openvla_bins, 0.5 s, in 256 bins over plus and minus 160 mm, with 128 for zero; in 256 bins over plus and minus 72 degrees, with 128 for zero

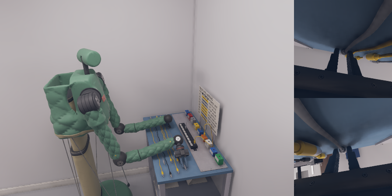R 293 528 1472, 17 85 -49, 99 -13 10, 20. L 195 244 2094, -8 18 98, -99 12 -10, 20. Base. Camera 1135, -7 -90 -42

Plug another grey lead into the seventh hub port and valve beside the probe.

128 127 129 128 128 129 0 128 128 128 128 128 128 1 128 128 128
